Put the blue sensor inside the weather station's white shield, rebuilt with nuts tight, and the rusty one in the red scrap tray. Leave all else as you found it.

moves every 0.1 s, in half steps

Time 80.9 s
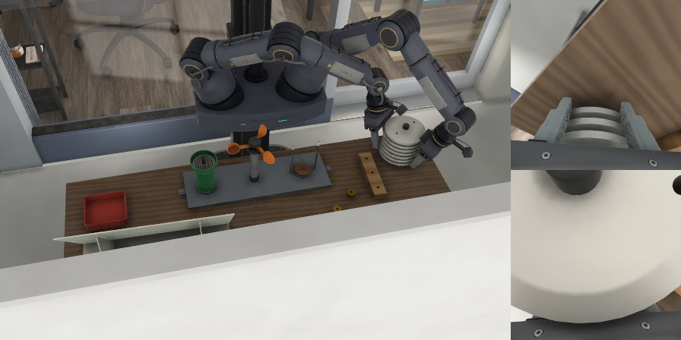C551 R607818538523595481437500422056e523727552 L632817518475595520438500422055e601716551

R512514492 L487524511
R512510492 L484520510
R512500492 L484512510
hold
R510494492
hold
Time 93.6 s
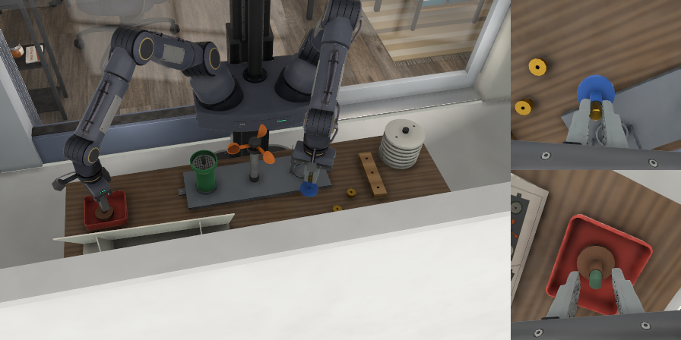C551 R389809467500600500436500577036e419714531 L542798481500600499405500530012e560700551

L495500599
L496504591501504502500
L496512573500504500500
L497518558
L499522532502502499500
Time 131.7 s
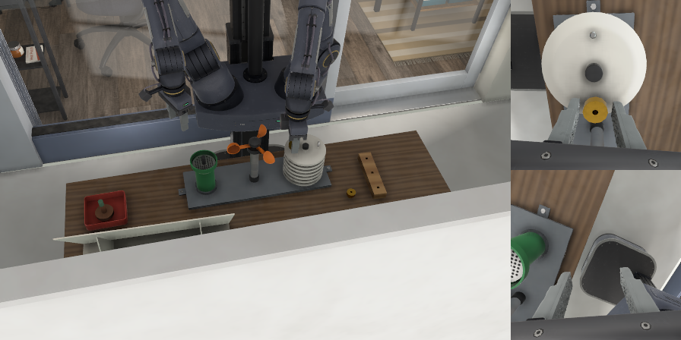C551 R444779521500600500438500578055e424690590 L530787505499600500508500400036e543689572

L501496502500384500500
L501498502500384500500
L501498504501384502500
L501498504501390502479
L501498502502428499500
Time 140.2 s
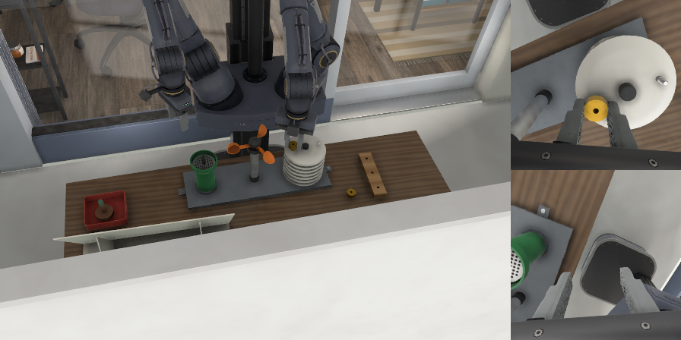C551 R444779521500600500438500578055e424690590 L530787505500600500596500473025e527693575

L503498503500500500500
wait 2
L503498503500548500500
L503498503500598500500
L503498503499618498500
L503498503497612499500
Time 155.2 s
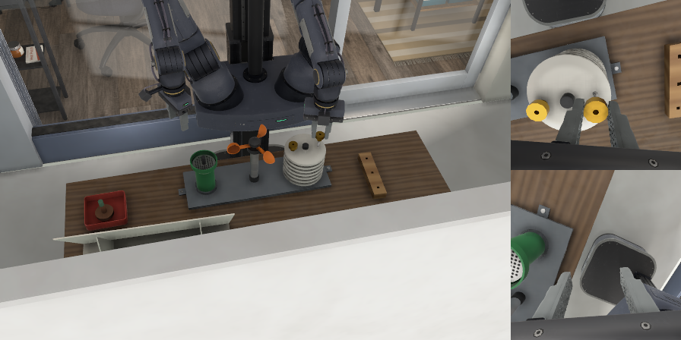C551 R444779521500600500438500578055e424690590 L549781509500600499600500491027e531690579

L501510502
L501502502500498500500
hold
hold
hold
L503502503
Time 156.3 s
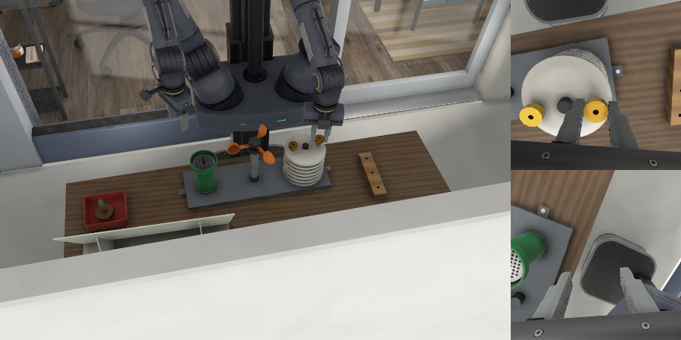C551 R444779521500600500438500578055e424690590 L550785509500600500600500493027e530691577

L503508501
L501508502
L503506501
L503506501
L503506501
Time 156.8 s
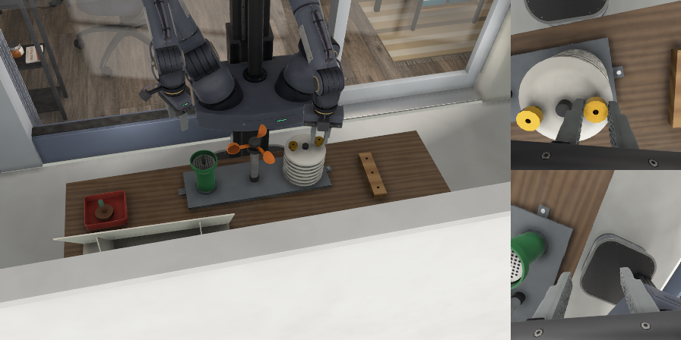C551 R444779521500600500438500578055e424690590 L549787510500600500600500493027e530691576

L503498501
hold
hold
hold
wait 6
L503498501499548498500
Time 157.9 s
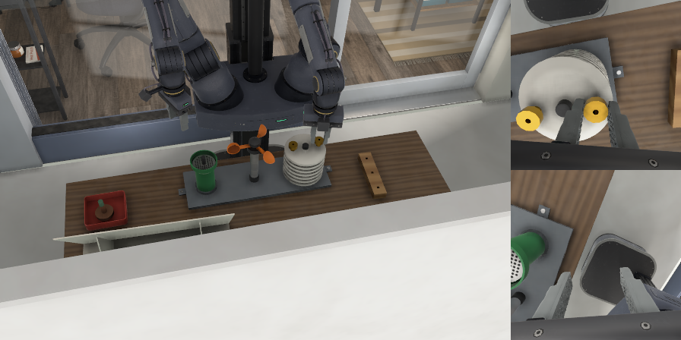C551 R444779521500600500438500578055e424690590 L549787510500600500600500493027e530691576

L503498501499598498500
L501498502500616500500
L501498502500616500500
L501498504500618500500
L501498504500616500500
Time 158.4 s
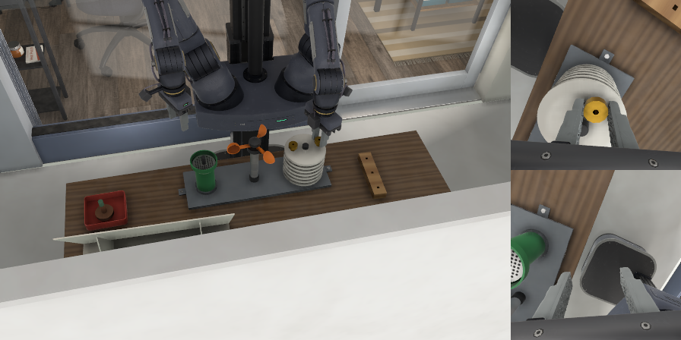C551 R444779521500600500438500578055e424690590 L550787509500600500547500412026e545688577

L501498504500618500500
L501498504498618501500
L501498504498618501500
L501498504500616500500
L501498504500614500500
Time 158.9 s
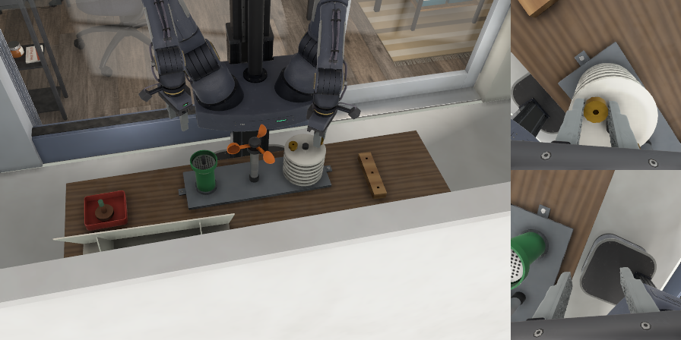C551 R444779520500600500438500578055e424690590 L550787509500600500451500413026e557687576

L501498504500618500500
L501498504499616498500
L501498504499616498500
L502498506500616500500e520502497
L502498506500618500500
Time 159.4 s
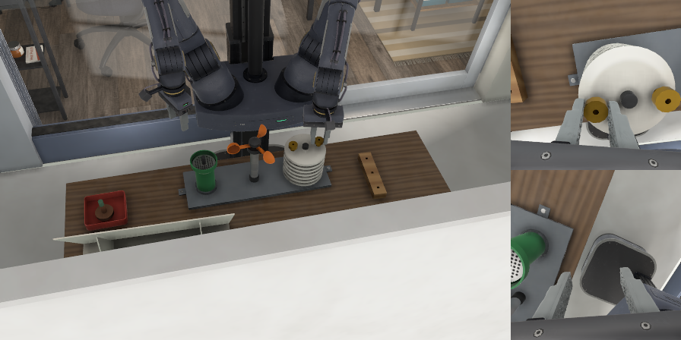C551 R444779521500600500438500578055e424690590 L550787509500600500401500514026e565688575

L502498506499618498500
L502498506499618498500
L502498506499616498500
L502498506499616498500
L502498506499618498500
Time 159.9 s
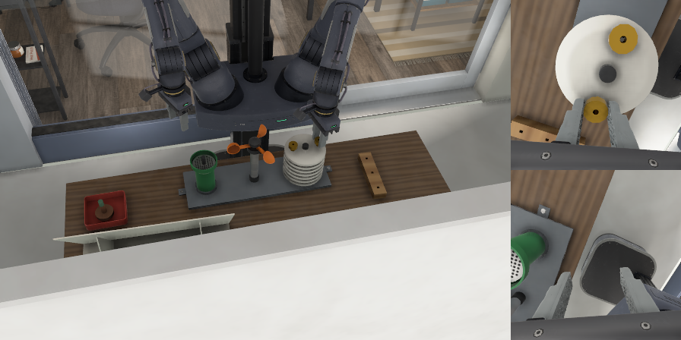C551 R444779521500600500438500578055e424690590 L549787509500600499457500590026e571689574

L502498506499620498500
L501498504499620498500
L501498504499618498500
L501498504499614498500
L501498504500616500500e511504496
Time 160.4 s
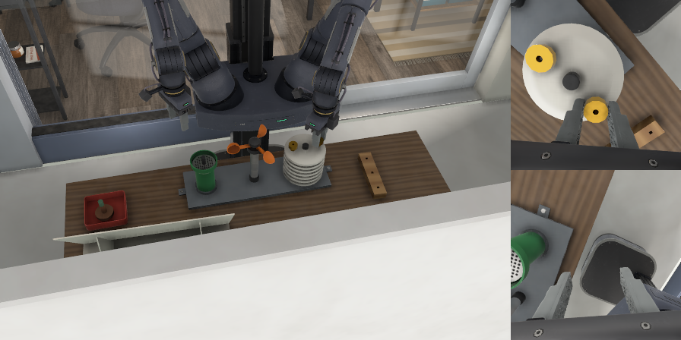C551 R444779521500600500438500578055e424690590 L549787509500600500570500572026e577691573

L501498504500618500500
L501498504499612498500
L501498504500582500500
L501498504500550500500
L501498504500536500500
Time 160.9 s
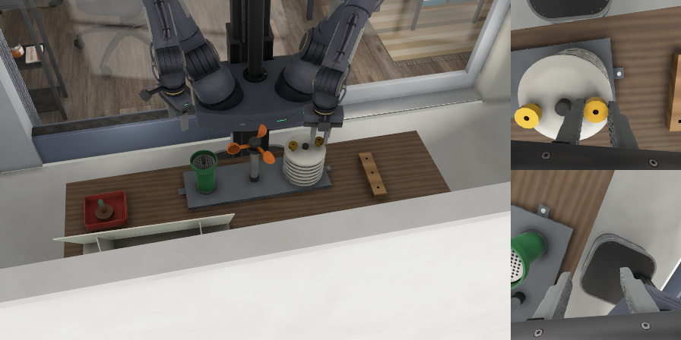C551 R444779521500600500438500578055e424690590 L550787509500600499600500495026e580692573

L501498504502534499500
L501498504502532499500
L501498504500532500500
L501500504500532500510e526514491
L501498504500522500500e538520487
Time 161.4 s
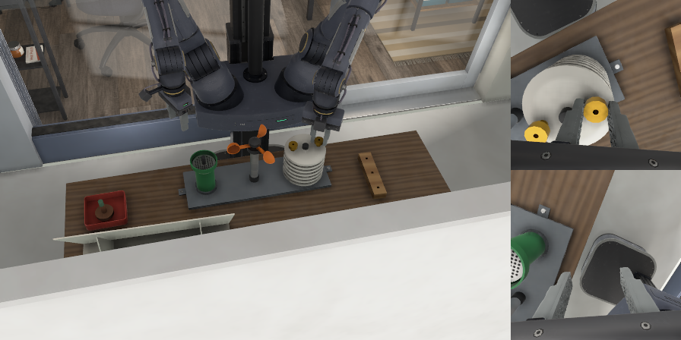C551 R444779521500600500438500578055e424690590 L550787509500600500594500467026e583693572

L501498504500512500500e530516489
hold
hold
L499498503500500500500
hold
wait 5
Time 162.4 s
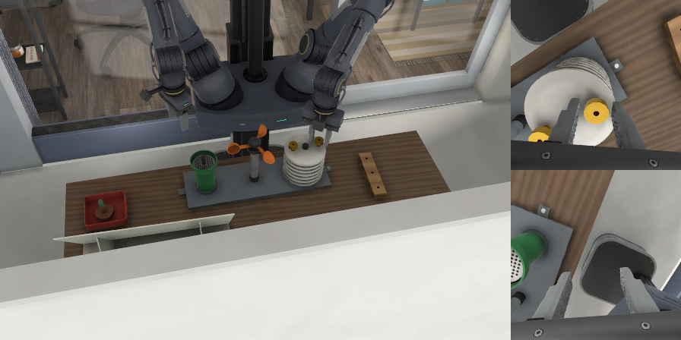C551 R444779521500600500438500578055e424690590 L550787510500600500591500459036e587695571

L501498502500452500500
L501498502500402500500
L501496502500384500500
L501496502500384500500
L500496500500384500500
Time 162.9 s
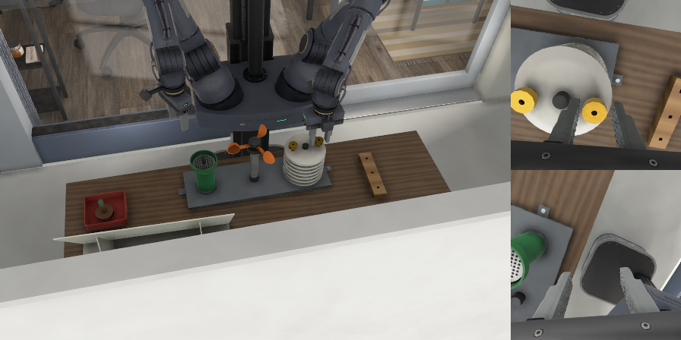C551 R444779521500600500438500578055e424690590 L550787510500600500593500536036e584693572

L500498500500382500500
L501498502500380500500
L499498504501382502500
L501496502501384502500
L501496502500384500500
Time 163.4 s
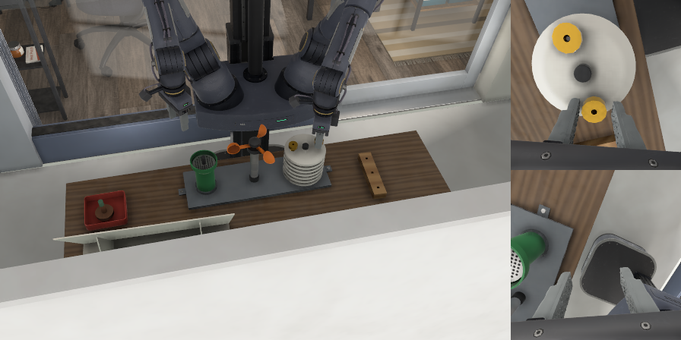C551 R444779521500600500438500578055e424690590 L550787510500600500510500599036e579692573

L501498502500384500500
L499498503500382500500
L501496502500382500500
L501496502501382502500
L501498502501384502500
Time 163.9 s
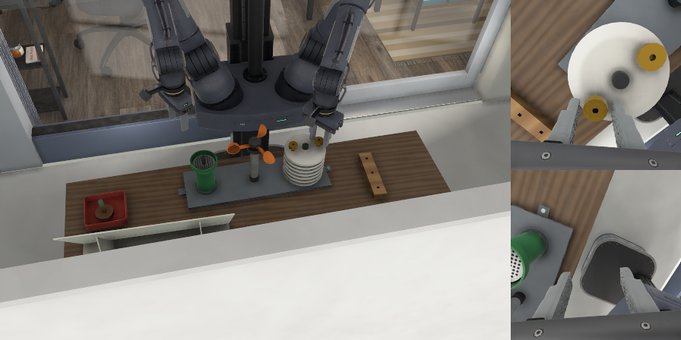C551 R444779521500600500438500578055e424690590 L550787510500600500416500554036e575690574

L501498502500382500500
L501498502500384500500
L501498502501384502500
L501498502501384502500
L501496502500384500500
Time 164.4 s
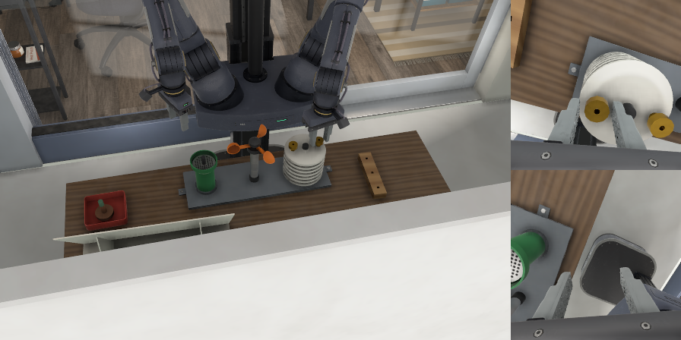C551 R444779521500600500438500578055e424690590 L550787509500600500413500450036e570689575

L501496502500382500500
L501498502500382500500
L501498502501384502500
L501498502501386502500
L501498502500384500500e465496504
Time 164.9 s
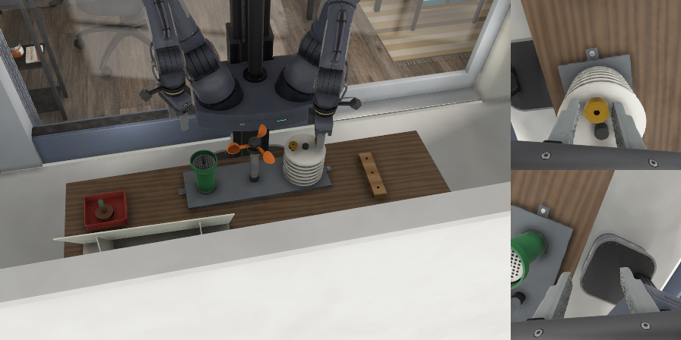C551 R444779521500600500438500578055e424690590 L550787510500600500494500400036e564688575

L499496503500382500500
L499496503500382500500
L501498502500382500500
L501498502500382500500e452500502
L501498502500392500479e425504503
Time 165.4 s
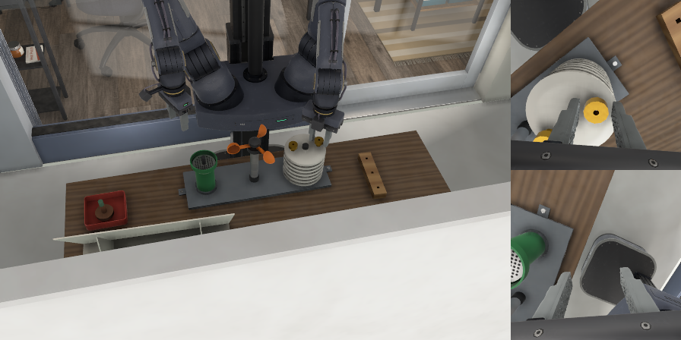C551 R444779521500600500438500578055e424690590 L550787510500600500586500450036e553687576

L501498502500428500500e429506504
L500496500498470501500
L503496501500492500500e485502501
hold
L501498502500500500500
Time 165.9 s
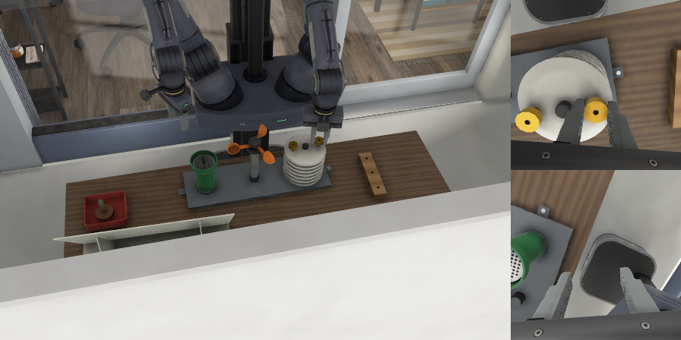C551 R444779521500600500438500578055e424690590 L549787509500600500600500492025e543688577

hold
hold
hold
hold
hold
L503498503
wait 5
L503498501500508500500
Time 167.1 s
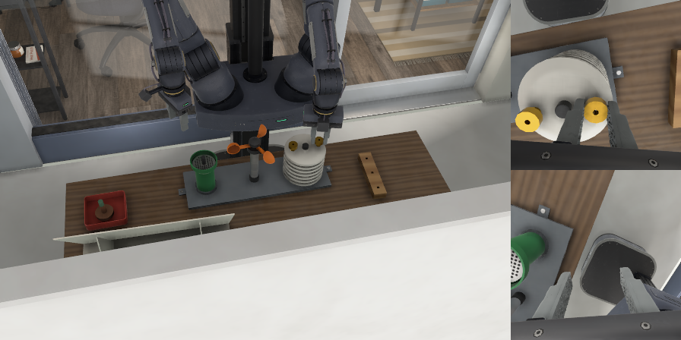C551 R444779521500600500438500578055e424690590 L549787509500600500600500492025e543688577

L503498501500550500500e502500499
L503498503500594500500
L503500503500612500500
L503500503500616500500
L501500504500616500500
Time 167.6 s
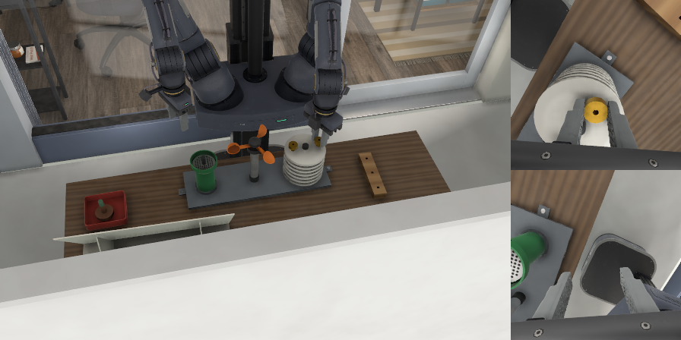C551 R444779521500600500438500578055e424690590 L550787509500600500555500417025e550687576

L501498504500618500500
L501498504498616501500
L501498504498618501500
L501498504499616498500
L501498504499616498500
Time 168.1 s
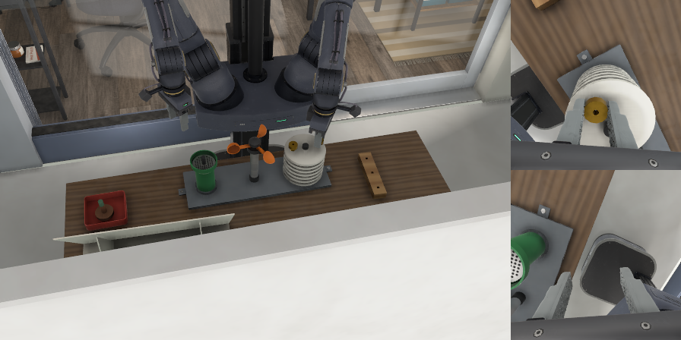C551 R444779521500600500438500578055e424690590 L550787509500600500452500412025e561687576

L501498504500618500500
L502498506500618500500
L502498506500618500500
L502498506500618500500
L502498506500616500500
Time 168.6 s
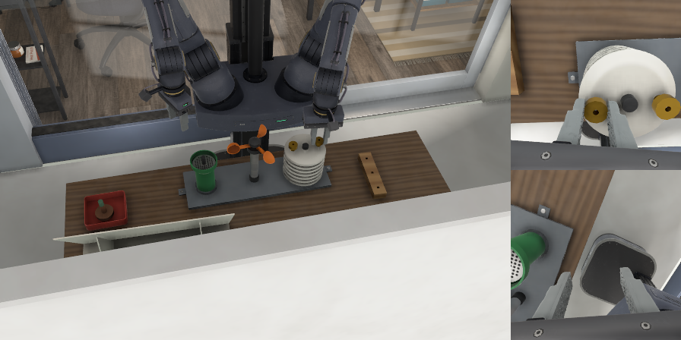C551 R444779520500600500438500578055e424690590 L550787509500600500400500504025e568689575

L502498506500618500500
L502498506499618498500
L502498506499620498500
L504498505499616498500
L504498505499618498500
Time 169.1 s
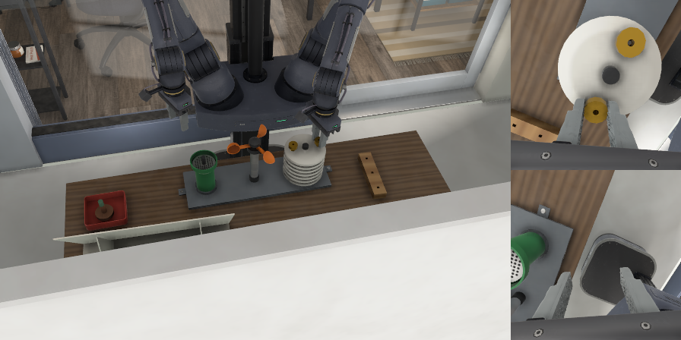C551 R444779521500600500438500578055e424690590 L549787509500600500458500591025e574690574

L504498505499616498500
L504498505499618498500
L504498505499620498500
L504498505497618499500
L504498505498618501500
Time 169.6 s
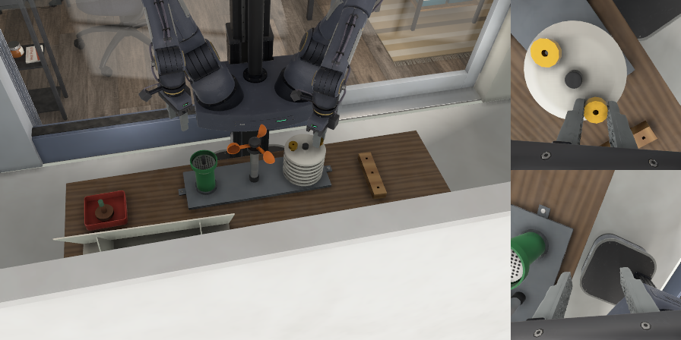C551 R444779521500600500438500578055e424690590 L549787509500600500562500579025e579692572

L503498503500618500500
L503498503500616500500
L503498503500618500500e511504496
L503498503499618498500
L503498503499610498511
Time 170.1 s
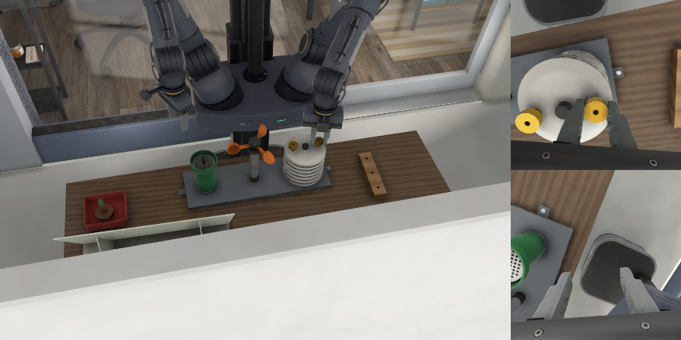C551 R444779521500600500438500578055e424690590 L550787509500600500598500482025e583693571

L501500504500572500500e523512494
L501498504500534500500e525514493
hold
hold
hold
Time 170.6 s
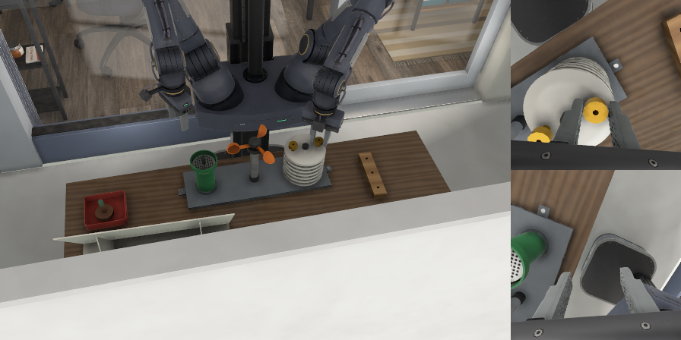C551 R444779521500600500438500578055e424690590 L550787509500600500591500458035e587696570

hold
L501498502
hold
hold
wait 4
L501498502500452500500
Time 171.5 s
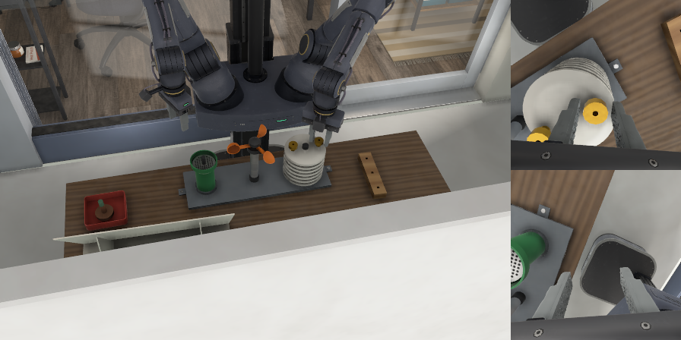C551 R444779521500600500438500578055e424690590 L550787510500600500593500463036e587696570

L501498502500402500500
L499496503500386500500
L501496502500384500500
L501496502500382500500
L501498502500382500500
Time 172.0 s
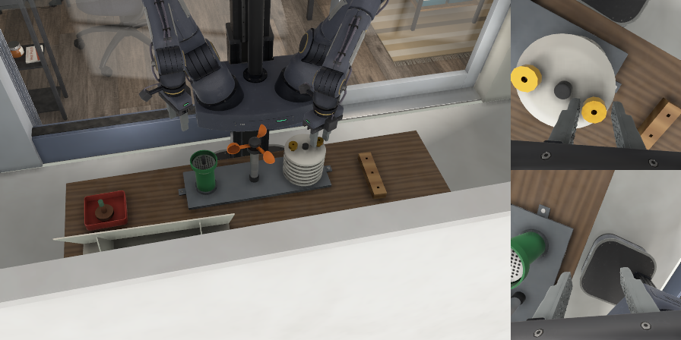C551 R444779521500600500438500578055e424690590 L550787510500600500576500564036e583693572

L501498502500382500500
L501498502500384500500
L501496502500384500500
L501496502500384500500
L501498502500384500500
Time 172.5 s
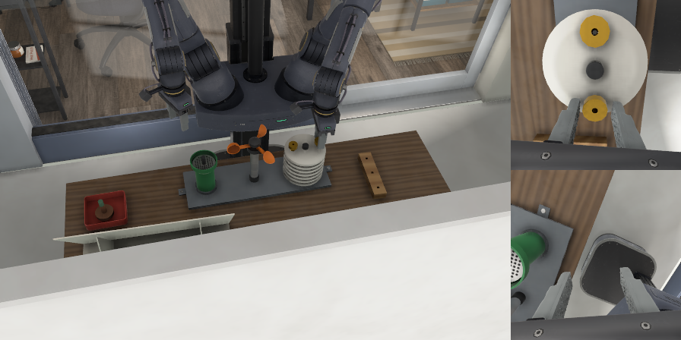C551 R444779521500600500438500578055e424690590 L550787510500600500478500598036e578691573

L499498503500382500500
L501498502500382500500
L501498502501382502500
L501496502501384502500
L501496502500384500500
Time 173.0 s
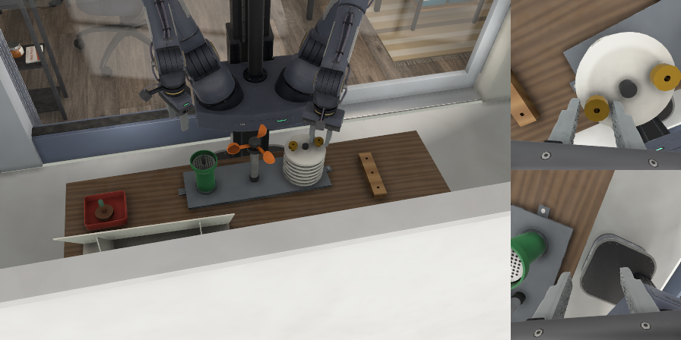C551 R444779521500600500438500578055e424690590 L550787510500600500403500525036e574690574

L501498502500384500500
L499498503500382500500
L501498502500382500500
L501498502501384502500
L501496502501382502500
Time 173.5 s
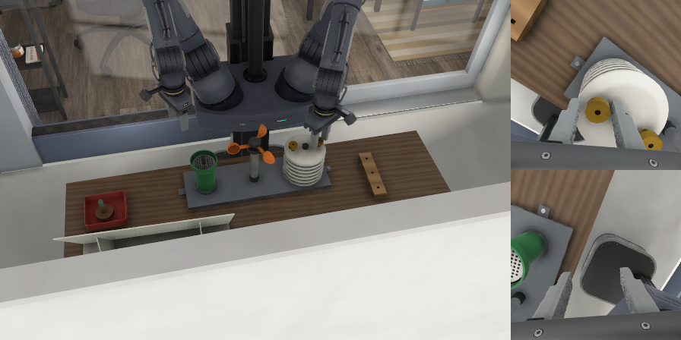C551 R444779521500600500438500578055e424690590 L550788510500600500434500425036e568689575

L501496502500382500500
L501498502500382500500
L501498502500382500500e467494503
L501498502500382500500
L499496503500386500500
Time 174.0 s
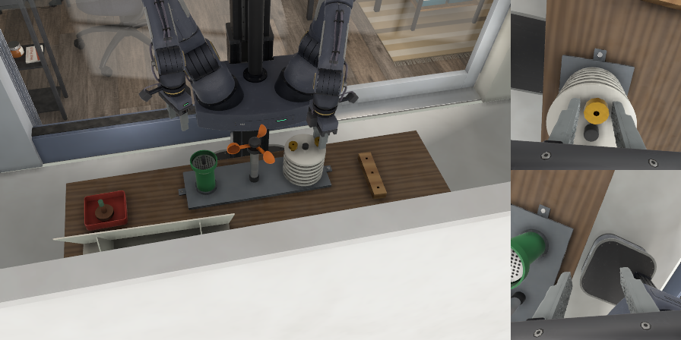C551 R444779521500600500438500578055e424690590 L550788510500600500537500407036e561687575

L501498502500382500500
L501498502500382500500
L501498502498384501500e453500504
L501498502500392500480e423504504
L501496502500428500500e429506502
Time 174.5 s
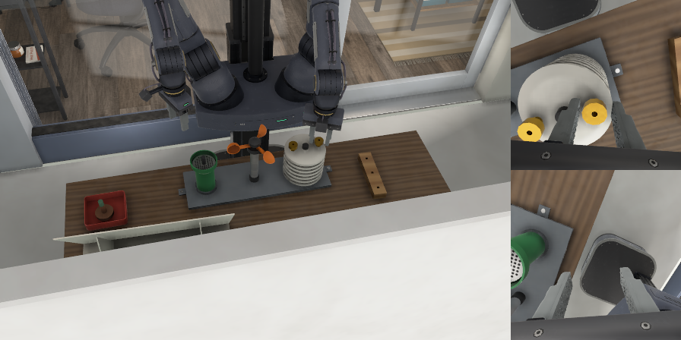C551 R444779521500600500438500578055e424690590 L550788510500600500599500485033e548687576

L500496500498468501500
Le485502501
hold
L503498501500500500500
hold
hold
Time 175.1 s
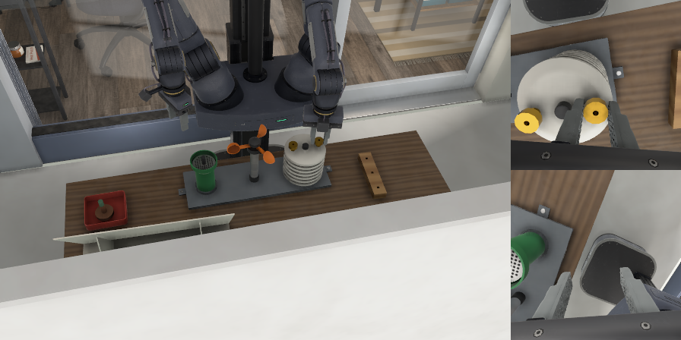C551 R444779521500600500438500578055e424690590 L549787510500600500600500493027e542688576

hold
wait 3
L503498501500550500500e504500499
L503498501500598500500
L503498501500616500500
L503498501499618498500
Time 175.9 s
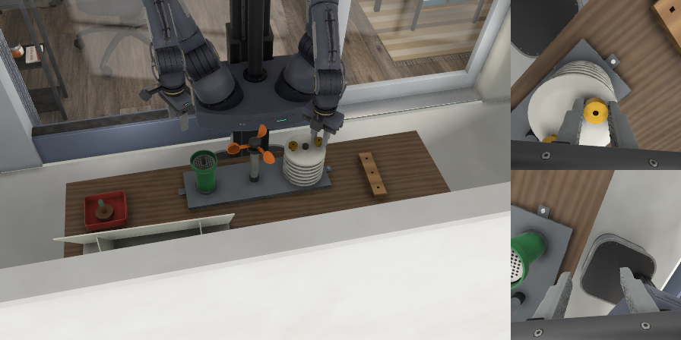C551 R444779521500600500438500578055e424690590 L550787510500600500572500430027e547687576

L501498502499616498500
L501498502500614500500
L501498504498616501500
L501498504498616501500
L501498504500618500500
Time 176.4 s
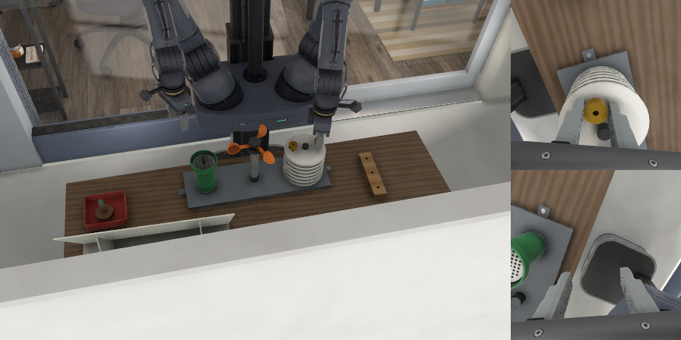C551 R444779520500600500438500578055e424690590 L550788509500600500472500404027e559687576

L501498504500618500500
L499498504499620498500
L500498506499618498500
L502498506500616500500
L502498506500618500500
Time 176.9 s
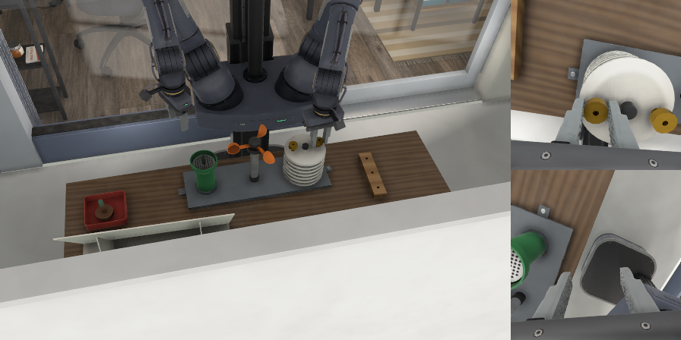C551 R444779520500600500438500578055e424690590 L550788509500600499402500482027e567688575

L502498506500616500500
L502498506502618499500
L503498508502616499500
L503498508501618497500
L505498507499616498500
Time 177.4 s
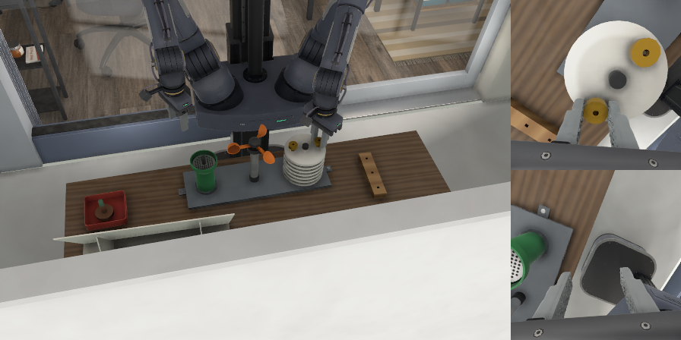C551 R444779520500600500438500578055e424690590 L549788509500600500432500573027e573690574

L504498505499614498500
L504498505501616497500
L504498505499618498500
L504498505499616498500
L504498505499618498500
